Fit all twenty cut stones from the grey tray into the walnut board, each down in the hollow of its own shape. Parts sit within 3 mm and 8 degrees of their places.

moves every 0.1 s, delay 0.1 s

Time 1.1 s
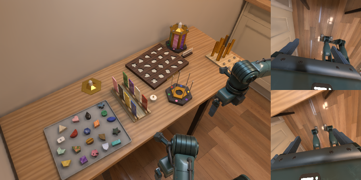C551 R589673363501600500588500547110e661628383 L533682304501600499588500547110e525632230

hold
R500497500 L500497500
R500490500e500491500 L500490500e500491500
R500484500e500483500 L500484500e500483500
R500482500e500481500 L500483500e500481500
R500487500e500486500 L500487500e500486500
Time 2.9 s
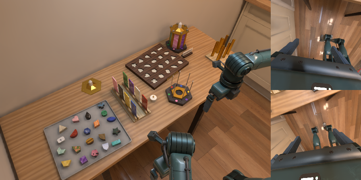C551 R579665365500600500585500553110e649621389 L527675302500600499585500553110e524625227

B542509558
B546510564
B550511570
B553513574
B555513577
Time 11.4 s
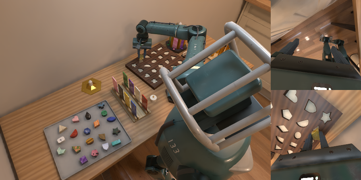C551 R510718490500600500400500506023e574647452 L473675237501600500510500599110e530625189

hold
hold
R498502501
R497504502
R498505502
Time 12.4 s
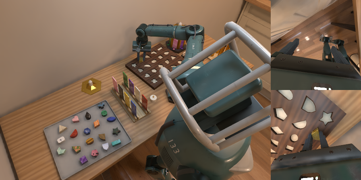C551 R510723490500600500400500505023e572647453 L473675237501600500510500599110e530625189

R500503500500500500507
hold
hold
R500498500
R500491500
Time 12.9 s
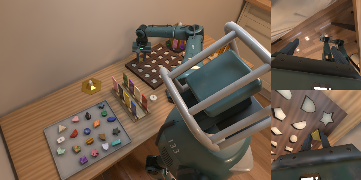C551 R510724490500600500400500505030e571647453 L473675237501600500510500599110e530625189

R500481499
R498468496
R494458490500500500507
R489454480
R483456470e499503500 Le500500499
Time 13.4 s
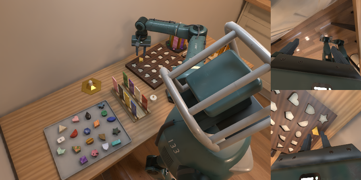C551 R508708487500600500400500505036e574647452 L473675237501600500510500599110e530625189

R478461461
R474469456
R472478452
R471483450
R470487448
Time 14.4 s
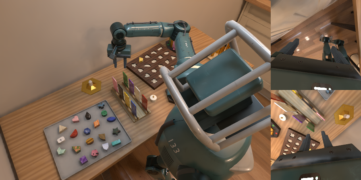C551 R479686434500600500400500506037e553643455 L473675237501600500510500599110e530625189

R470501448e452489494
R469501448e452489491
R469504447
R470505448
R470509448499501500500
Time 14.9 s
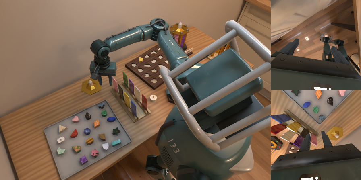C551 R463687405500600501400500506037e526638451 L473675237501600500510500599110e530625189

R470513448
R471517450
R472522452e458505469
R474530456e463507468
R477538461
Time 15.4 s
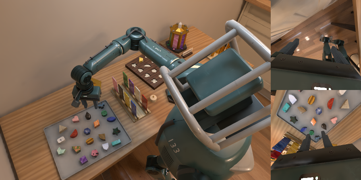C551 R448697377501600500400501507037e500639435 L473675237501600500510500599110e530624189

R482546470
R487549479
R493542490
R497531497
R499517500
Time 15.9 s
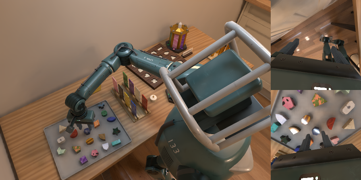C551 R441720364501600500400501507037e488649422 L473675237501600500510500599110e530625189

hold
hold
hold
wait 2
R500505501500501500500
R500509501
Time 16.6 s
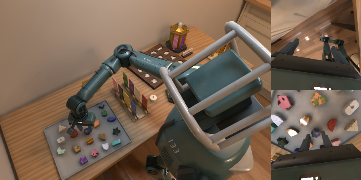C551 R441722364500600500400500507037e488652421 L473675237501600500510500599110e530625189

R501510501
R501509500500500500463e499501498
R500505500
hold
hold
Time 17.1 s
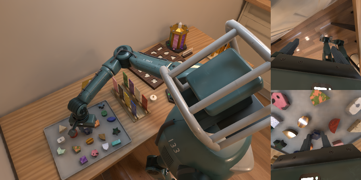C551 R441727365500600500400500508029e488653421 L473675237501600500510500599110e530624189

R500499500
R500491500
R500479500
R503465502500501500500
R507455506
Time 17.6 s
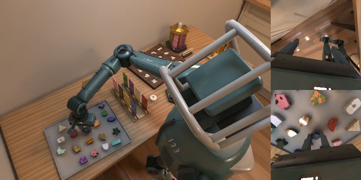C551 R441722365500600500400500508028e488651421 L473675237501600500510500599110e530625189

R515450514500502500500e514475519 Le500501500
R524451521500503500500e522475525
R532457528e531480531
R538466534500502499500
R542474538500503499500
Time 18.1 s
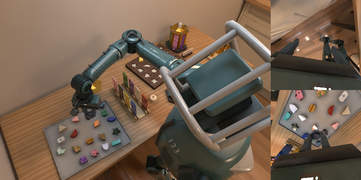C551 R451697374499600500401499511028e498639433 L473675237501600500510500599110e530625189

R544481540500503499500
R546487541500502499500
R547491542501502499500
R548495542501503499500
R547498542500503499500
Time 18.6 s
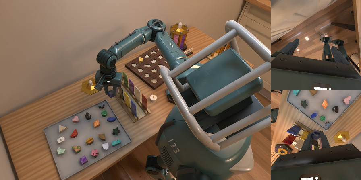C551 R474687396500600500401500516028e526639451 L473675237501600500510500599110e530625189

R547500542500502499500
R548501543500502500500
R548503543500503500500
R547505542501503499500e569518485
R546507542501502499500
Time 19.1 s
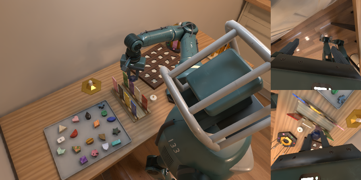C551 R500686420499600499402499521028e566645454 L473675237501600500510500599110e530625189

R546510542500502499500e562509473
R546514542500503499500
R545518541501503500500
R542525538501502500500
R539533536501502499500e531505472
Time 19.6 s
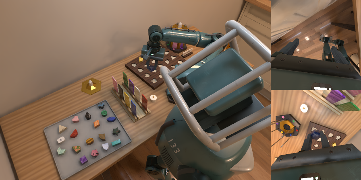C551 R524693443499600500403500526028e599651439 L473675237501600500510500599110e530625189

R530541529500503500500e520507479
R522547521500503500500e512507486
R513542512501502500500
R505531505
R501516501
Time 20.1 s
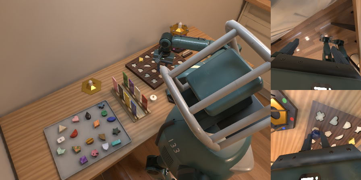C551 R539715457500600500405500530028e609654429 L473675237501600500510500599110e530625189

hold
hold
hold
R500502501500501500500
R501504501
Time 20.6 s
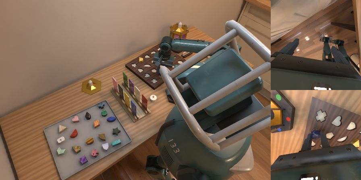C551 R539719457500600500405500530028e609654430 L473675237501600500510500599110e530625189

R501505501
R501506501
R500506501
R500505500
R500505499e499503500
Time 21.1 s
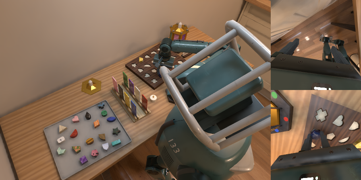C551 R540722458500600500405500531028e609654430 L473675237501600500510500599110e530625189

R500505500500500500510e499504500
R500503500500500500507
hold
hold
R500499500
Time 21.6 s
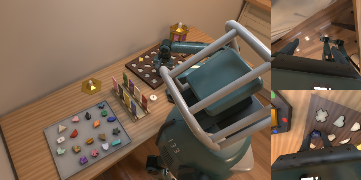C551 R540723457500600500405500531035e609655430 L473675237501600500510500599110e530625189

R500491500
R499480499
R495466495e501495500
R489455490500500500507e497496504
R478454481e490496512
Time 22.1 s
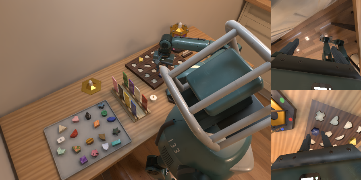C551 R538712456500600500405500531035e609653430 L473675237501600500510500599110e530625189

R469456471e479496521
R461464465e471495528
R457472461499501500500e459495533
R455479459e451494534
R453484458e442491533
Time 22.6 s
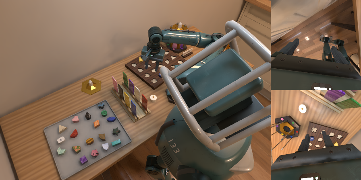C551 R519692438500600500405500532042e596651441 L473675237501600500510500599110e530625189

R453488458e436488529
R453491457
R452493456
R453495457
R452497457
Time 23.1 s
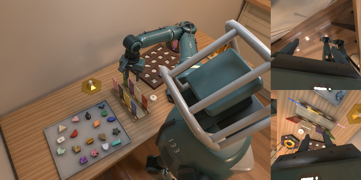C551 R494687414500600500405500532042e560644455 L473675237501600500510500599110e530625189

R452498457500501500500
R451500457
R451501457e435491479
R452502457499500501500e440492473
R452503457e444494468
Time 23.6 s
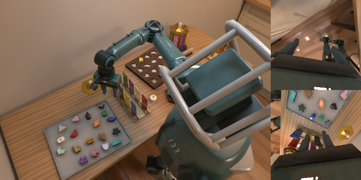C551 R468686390501600500405501532042e520639448 L473675237501600500510500599110e530625189

R452505458e449498465
R452506458e453500461
R452510458e456500456
R453513460500501501500
R453516460
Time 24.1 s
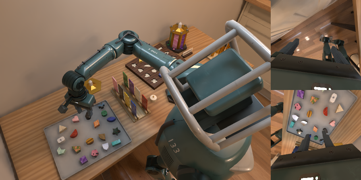C551 R443690365501600500406501533042e492637426 L473675237501600500510500599110e530625189

R454521461
R456528463
R459535466
R466544473
R474549480
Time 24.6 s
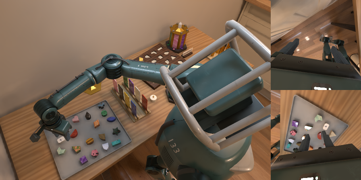C551 R420705344501600500406501534042e477645397 L473675237501600500510500599110e530625189

R484544490
R492534497e500514485
R496518502
hold
hold
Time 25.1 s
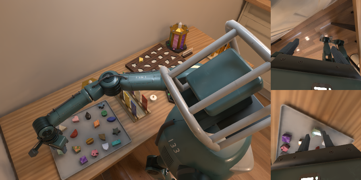C551 R415723339500600500406500533042e475654382 L473675237501600500510500599110e530625189

R500500501
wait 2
R500505501500501500500
R500509501
R500510500
R500508500500500500460
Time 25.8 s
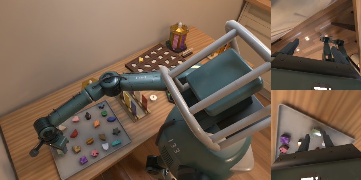C551 R415725340500600500406500534042e475656383 L473675237501600500510500599110e530625189

R501505500500500500460
R500502500500500500461
hold
R500499500
R500491500
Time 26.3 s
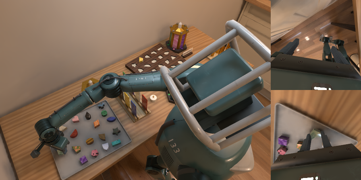C551 R415727340500600500406500534033e476657382 L473675237501600500510500599110e530625189

R501480501500501500500
R504467504500506500500
R507457510500511500500
R514454521500516500500e504473535
R522456531500520499500
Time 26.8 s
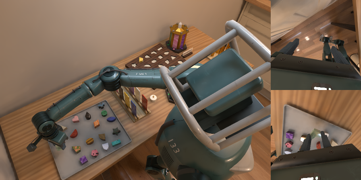C551 R416713342499600500409499542033e475650388 L473675237501600500510500599110e530625189

R529462539499522499500
R532470544500522499500
R533477547500522499500e527488552
R534482548500522499500e532490550
R536485550500522499500e537491548
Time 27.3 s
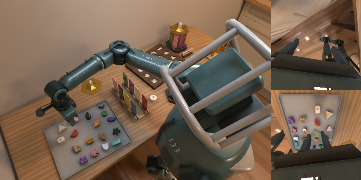C551 R431694363500600500433500574033e485640416 L473675237501600500510500599110e530625189

R537488550500522499500
R536491550500522499500
R535493550500522499500
R536495551500522499500
R537495550500521500500
